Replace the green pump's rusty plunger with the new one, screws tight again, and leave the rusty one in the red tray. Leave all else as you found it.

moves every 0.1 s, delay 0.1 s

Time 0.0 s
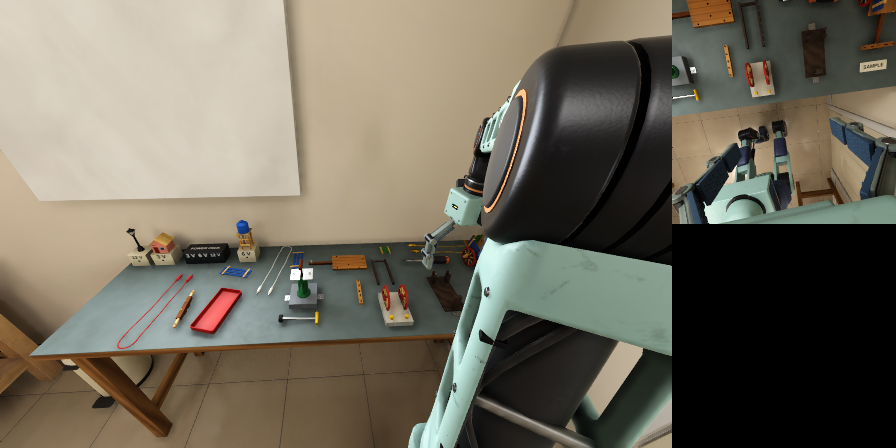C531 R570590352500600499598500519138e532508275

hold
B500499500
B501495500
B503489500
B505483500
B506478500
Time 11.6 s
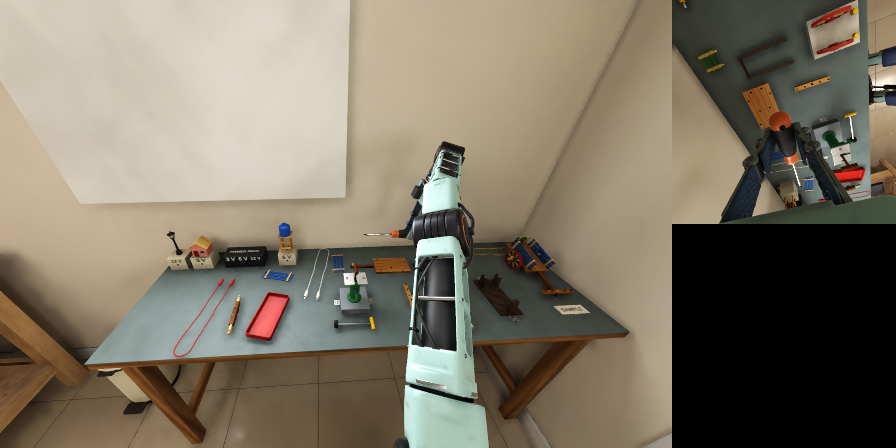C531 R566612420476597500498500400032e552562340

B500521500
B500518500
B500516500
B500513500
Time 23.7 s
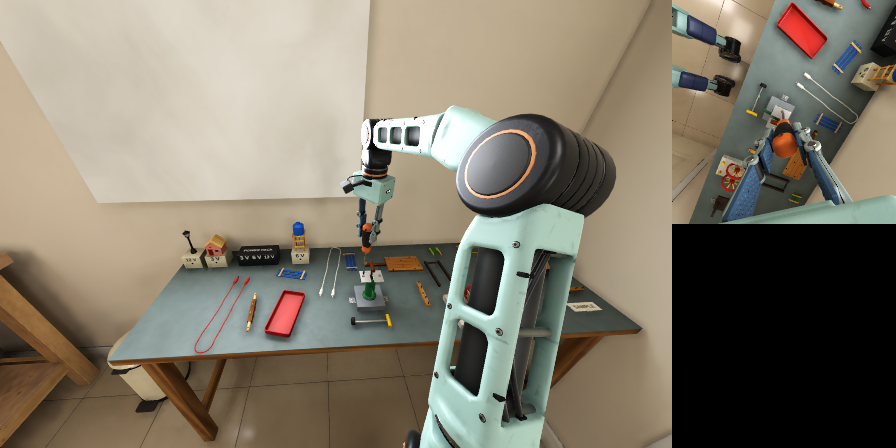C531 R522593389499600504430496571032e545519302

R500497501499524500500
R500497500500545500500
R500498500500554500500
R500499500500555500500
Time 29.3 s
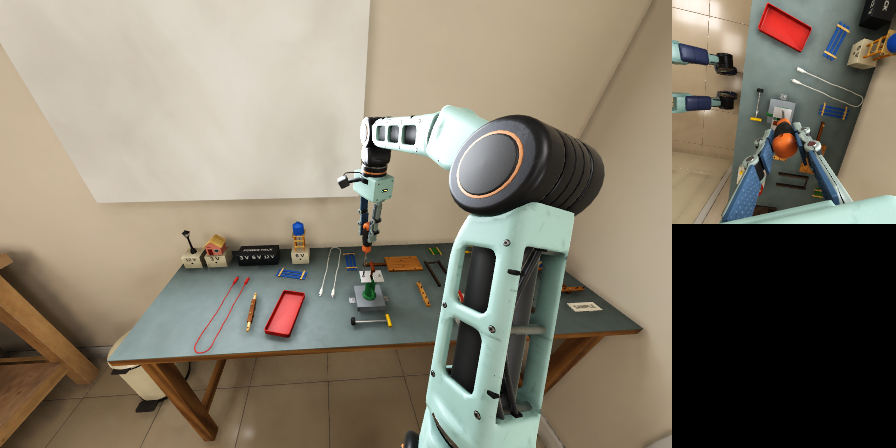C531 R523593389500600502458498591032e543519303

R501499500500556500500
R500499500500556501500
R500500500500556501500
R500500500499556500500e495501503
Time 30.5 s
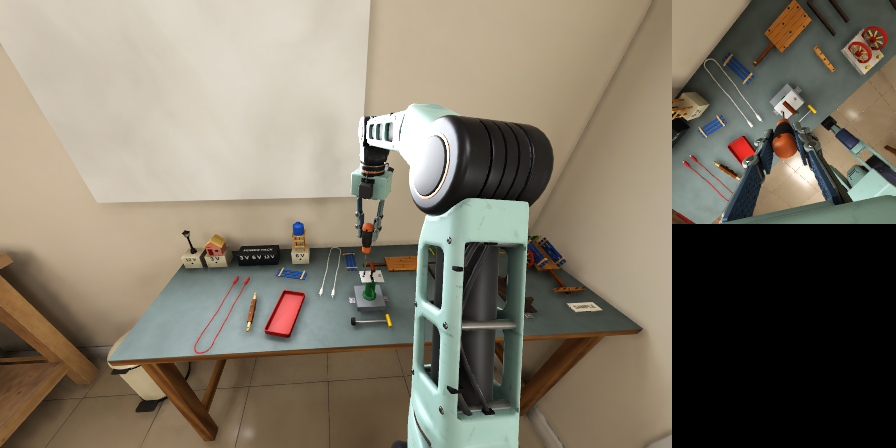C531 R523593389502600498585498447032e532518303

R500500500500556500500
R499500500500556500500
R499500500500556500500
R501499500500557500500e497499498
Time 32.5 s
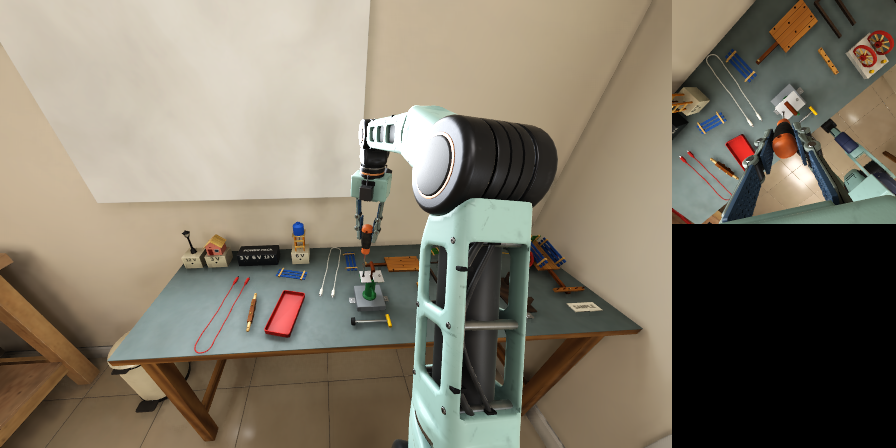C531 R522594390501600499596499471032e534518303

R501504500500442499500
R501504500500442499500
R501504500500442498500
R501504501500443499500
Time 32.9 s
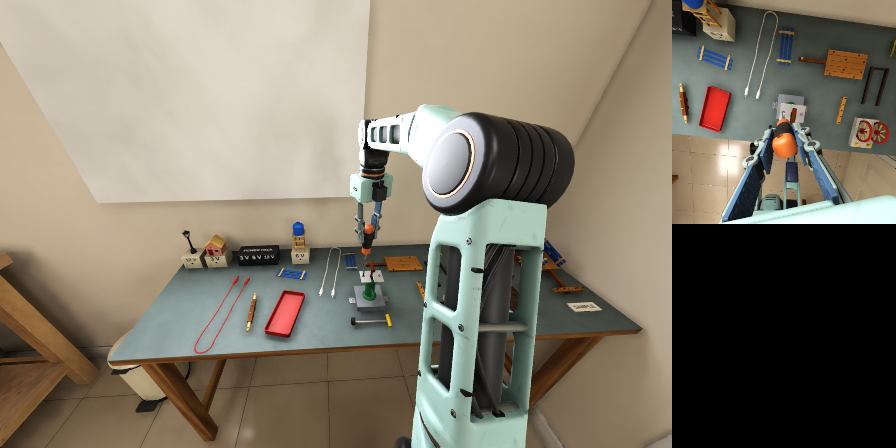C531 R522594389501600501585498553032e537518302

R501504501500442499500e512503502
R501504501500443499500e513503501
R501504501500443499500e512503501
R501504501500443499500e512503501
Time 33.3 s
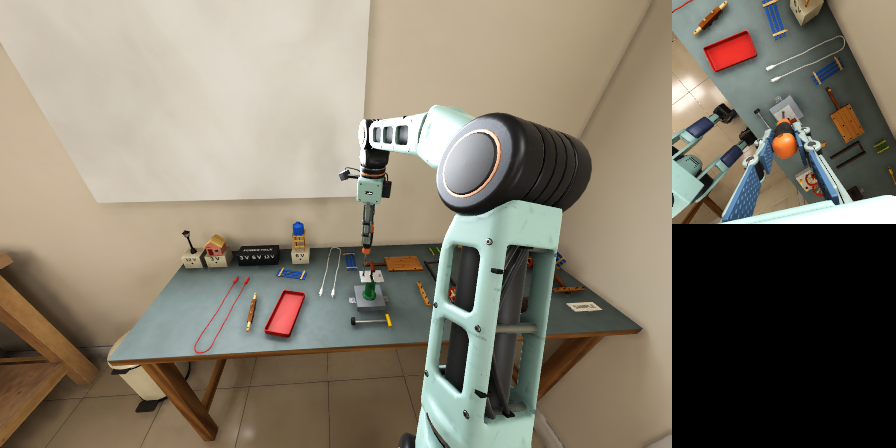C531 R522594389500600502515498599032e541519303

R501504500500442499500
R501504500500447500500
R501504500500466500500
R500504500500487500500
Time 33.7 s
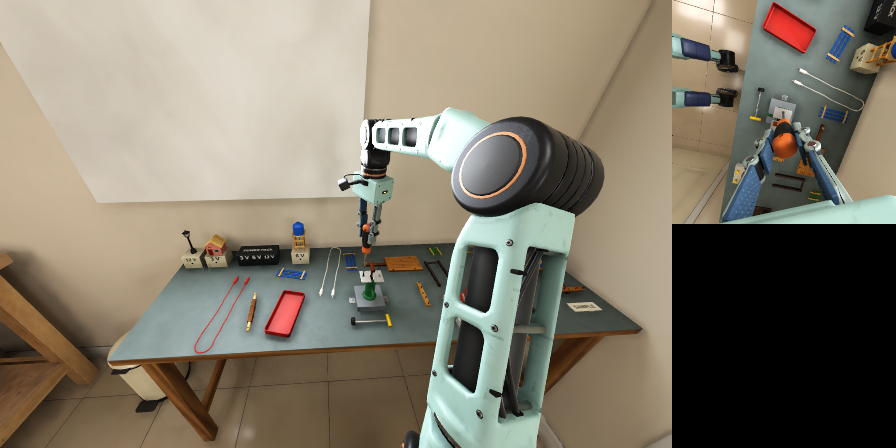C531 R523594389499600502437498578032e546520304

hold
R500504501
R500503501
R500499501
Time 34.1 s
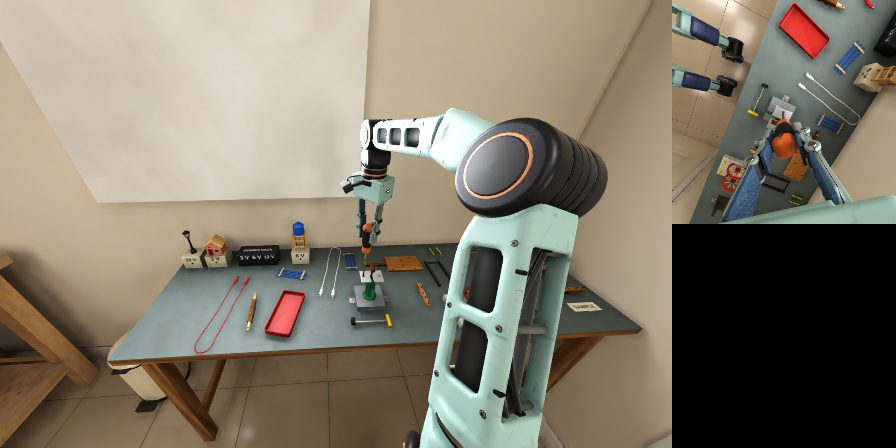C531 R522594389499600502429498571032e546520304

R500496500500503500500
R500495500500523500500
R500497500500545500500
R500499500500555500500
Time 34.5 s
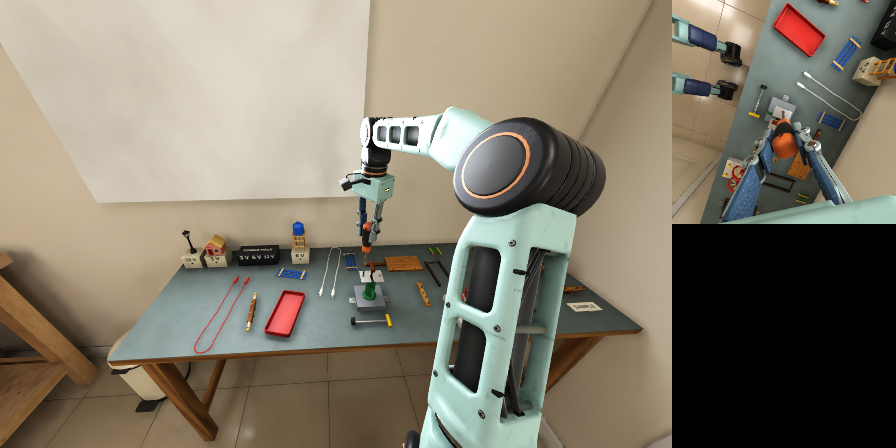C531 R522593389499600502440498580032e545520303

R500499500500556501500
R500499500500556501500
R501500500500556500500
R500500500499557500500
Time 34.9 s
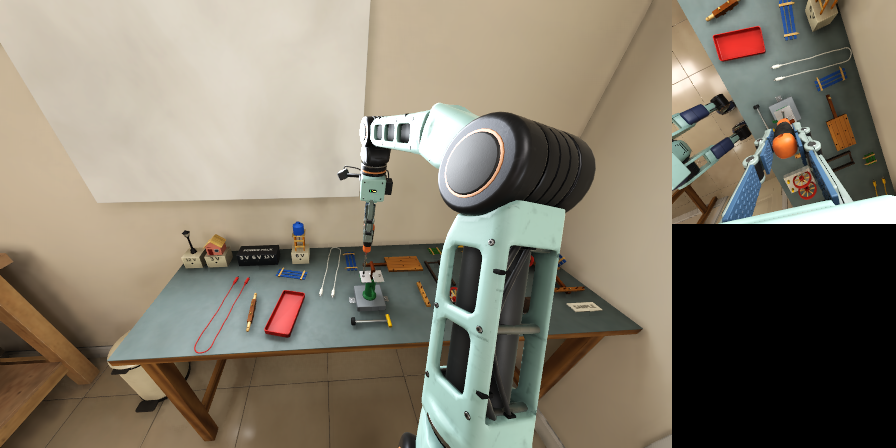C531 R523593389500600502520498598032e540518302

R500500500499556501500
R500500500500556501500e495500501
R501499500500556500500
R500499500500556500500
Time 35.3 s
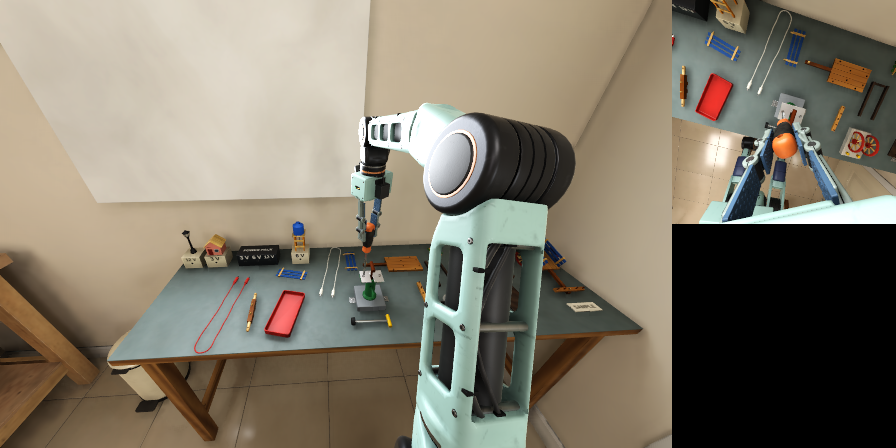C531 R523593389501600500587499549032e536518302

R499500500500556500500
R500500500500556500500
R500500500500555501500
R500500500500556501500
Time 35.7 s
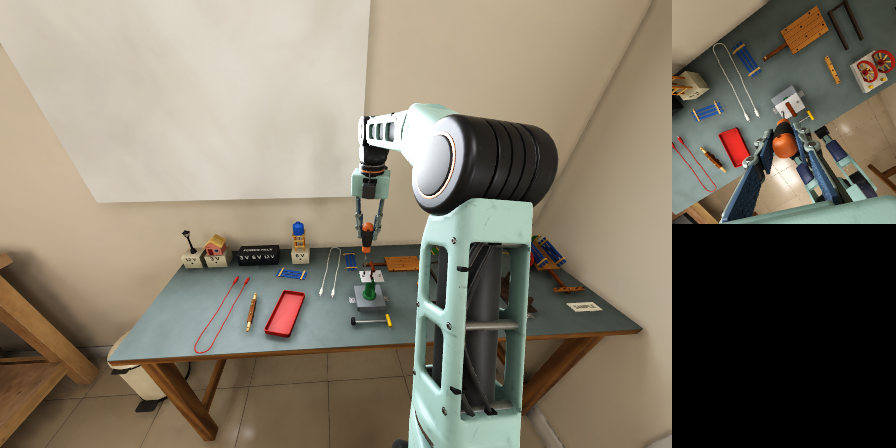C531 R523593389502600499594498466032e533518303

R500500500500556500500
R500500500500557500500
R500500500500557501500
R500499499500556501500
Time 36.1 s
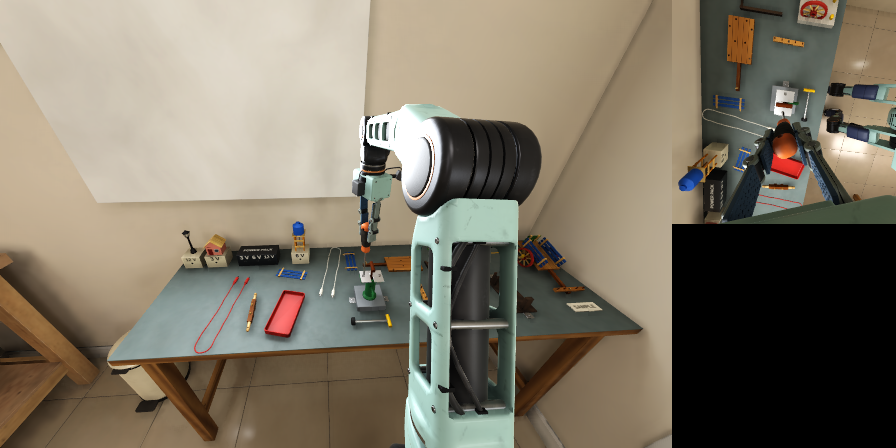C531 R523593389501600498536498407032e530518303

R500499500500556500500e498499499
R500500500500555500500
R501501500500552501500
R500505500500532501500
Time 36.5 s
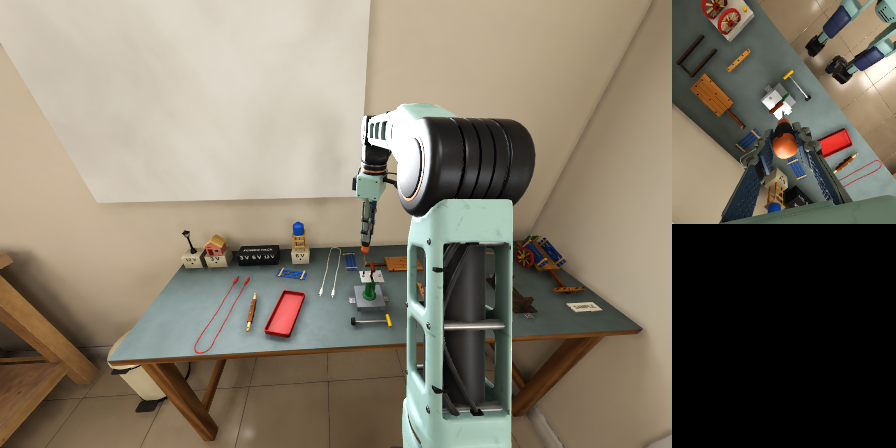C531 R523593389499600499453498412032e528518303

R500508500500507500500
R500506500500478499500
R500504500500455499500
R500504500499445499500
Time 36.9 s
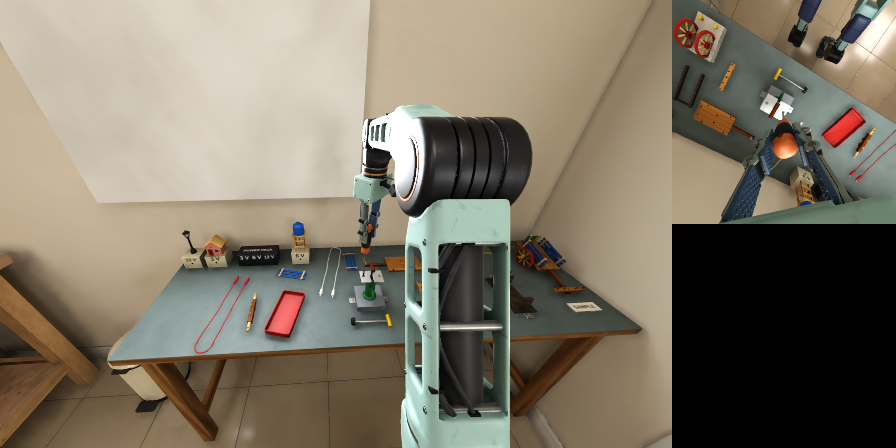C531 R522594389499600499441499419032e528518302

R501504500499443499500
R501504500500443499500
R501504500500442499500
R501504500499442499500
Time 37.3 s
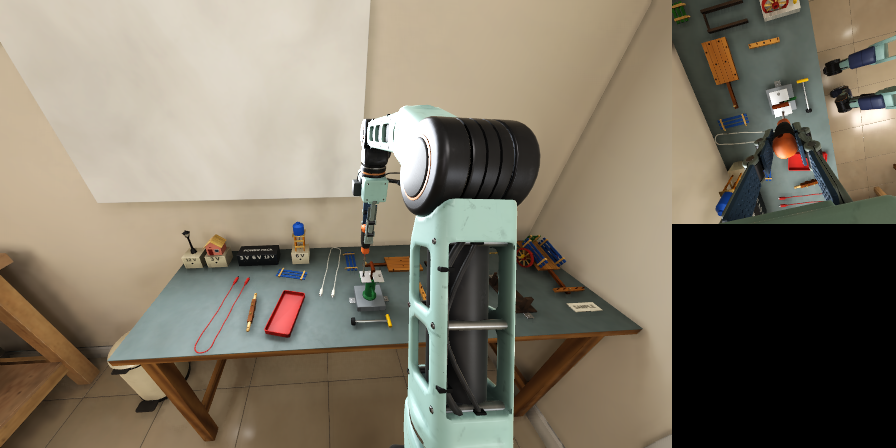C531 R522594389500600499520499402032e530518303

R501504500499442499500
R501504500500443499500
R501504500500443499500e510501500
R501504501500443499500
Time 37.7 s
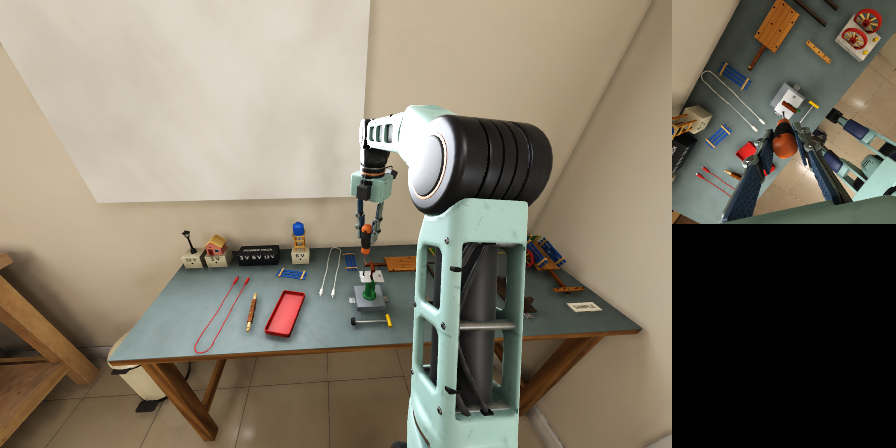C531 R522594389501600500588499452032e532518303

R501504501500442499500
R501504500500443499500
R501504500500443499500
R501504500500443499500
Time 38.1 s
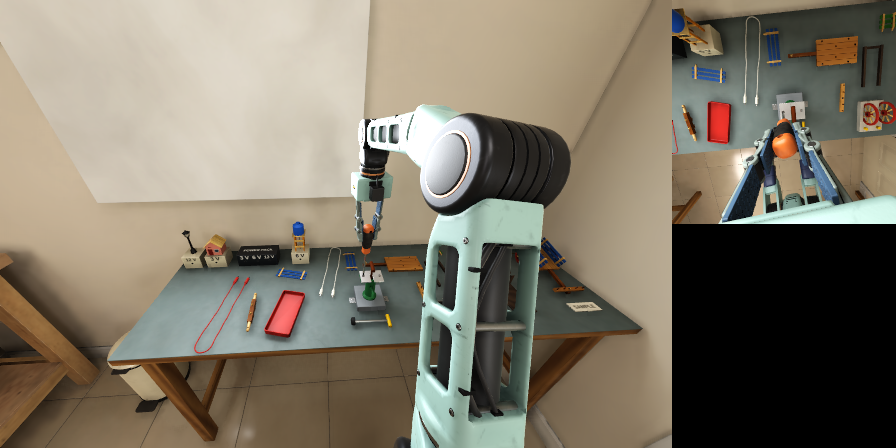C531 R522594389501600501594499534032e536518303

R501504500500443499500
R500504501500442499500
R500504501500442499500e513503502
R501504501500443499500
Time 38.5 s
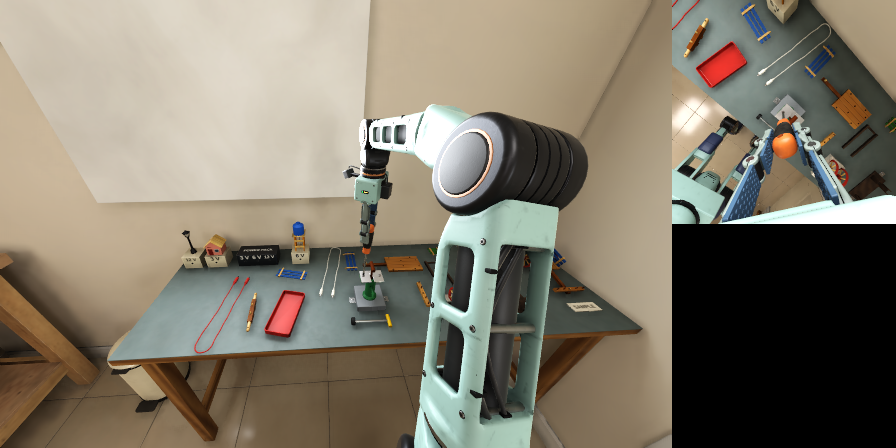C531 R522594389500600502536498593032e539518303

R501504500500443500500
R501504500500442500500
R500504500500447499500
R500504500500466500500
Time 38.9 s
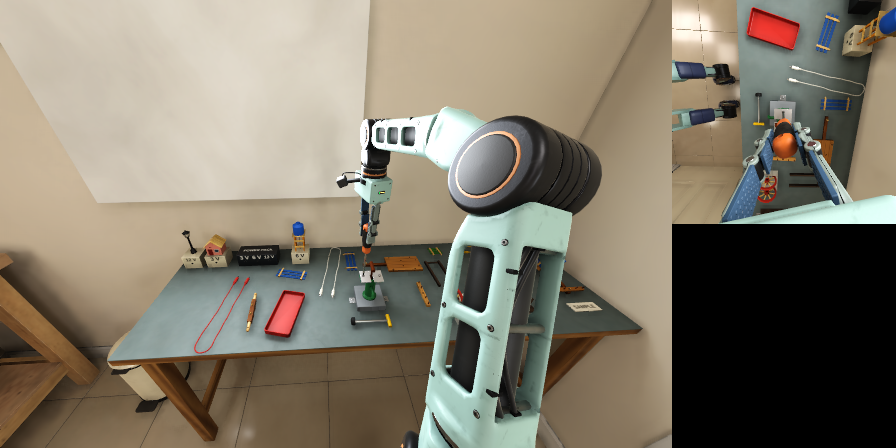C531 R522594389499600502453498588032e545520303

hold
R501504500500497500500
hold
R500503501
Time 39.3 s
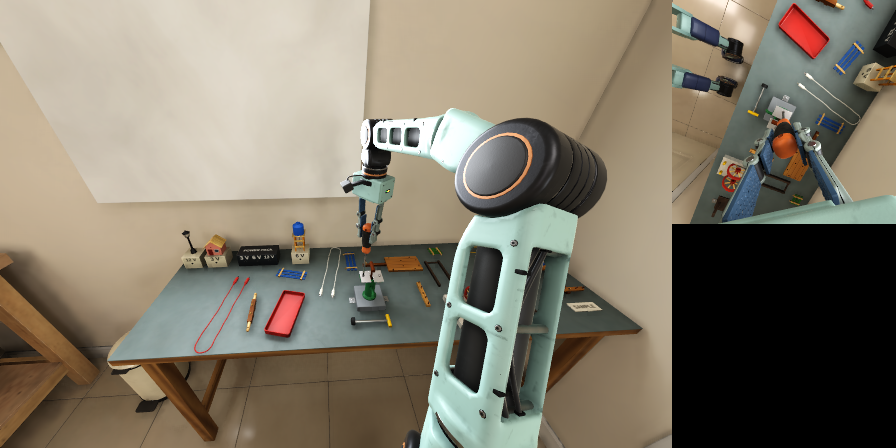C531 R522594389499600502429498571032e546520304

R500499501
R500495501500504500500
R500494500500523500500
R500497499500544500500
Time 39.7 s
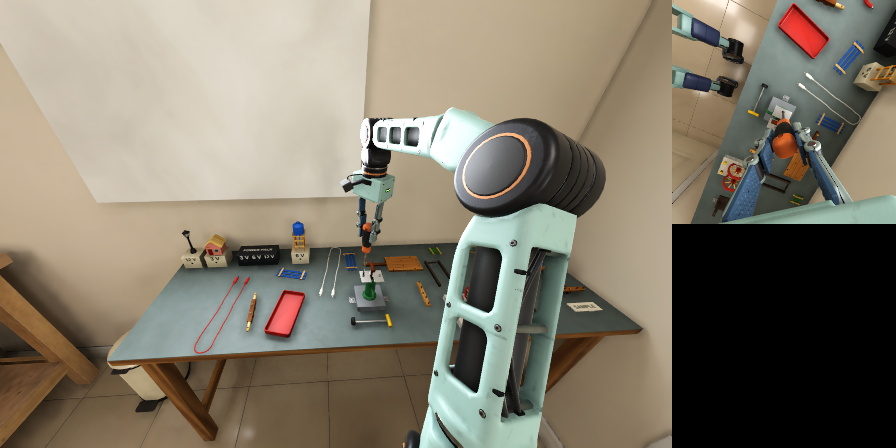C531 R523593389499600501431498572032e546520303

R500499500500554500500
R500500500500556501500
R500500500500556501500
R500500500500556500500e493499501
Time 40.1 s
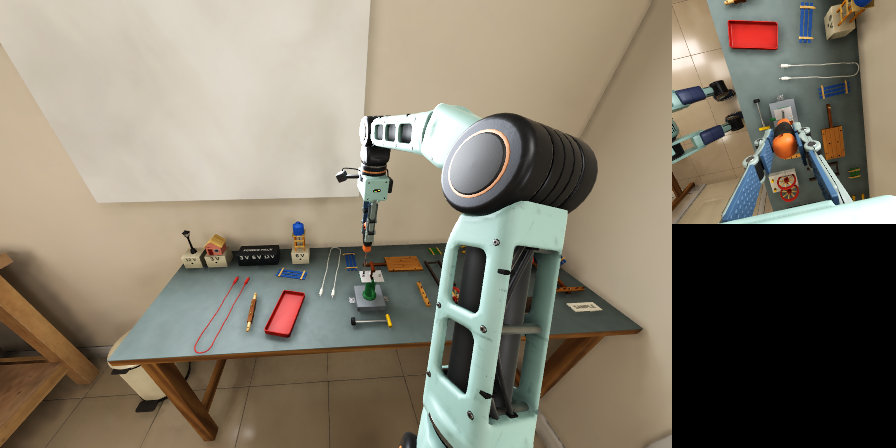C531 R523592389500600502499498600032e541519302

R500499500499556500500
R501500500499556501500
R500500500500556501500
R500500500500556500500
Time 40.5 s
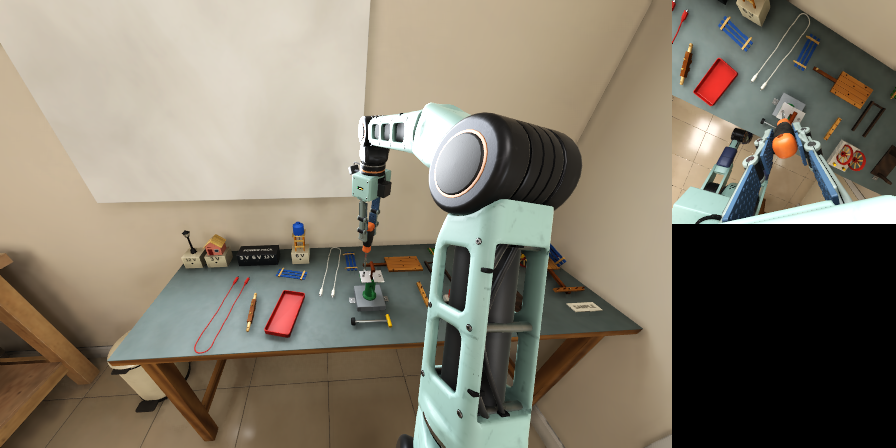C531 R523592389501600500575499566032e538518302

R500499500500556500500
R500499500500556500500
R500500500500556500500
R500500500500556501500
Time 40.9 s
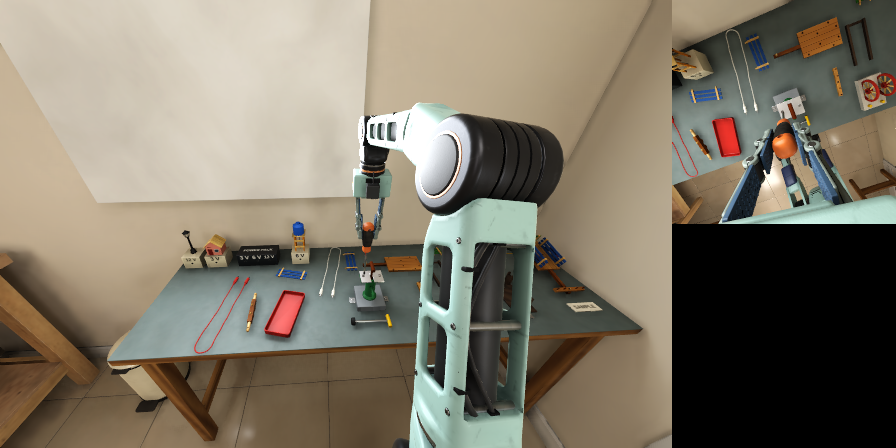C531 R523592389502600499599498486032e534518303

R500500500500556501500
R500500500500556500500
R500500500500556500500
R500500500500556500500e497500500
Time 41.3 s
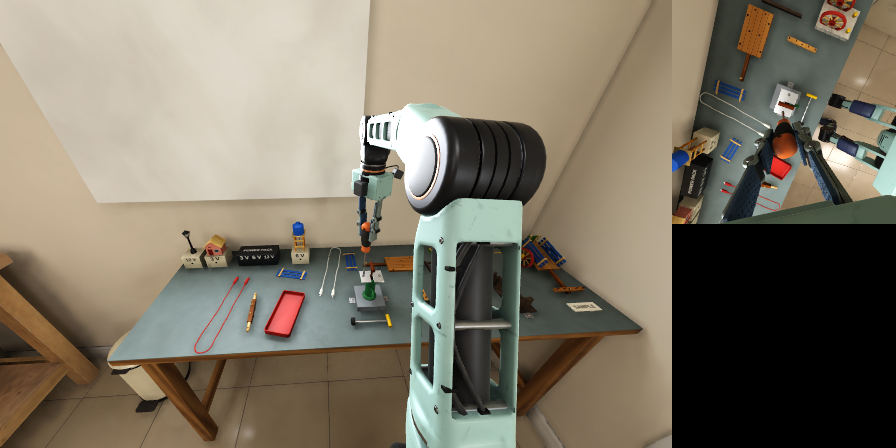C531 R523592389501600498555498416032e531518303

R500499500500557501500
R500500500500556501500
R500500500500556500500
R500500500500552500500
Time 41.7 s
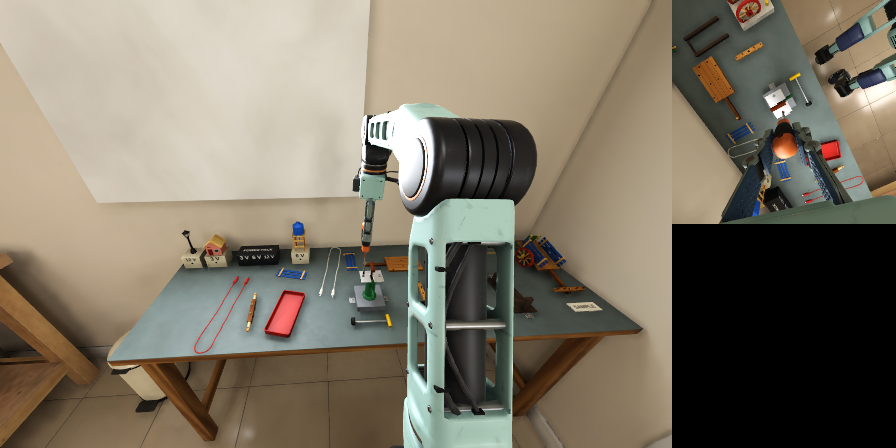C531 R523592389499600498473498404032e529518303

R500504500500533500500
R500508500500507500500
R500507500500478500500
R500503499500455499500
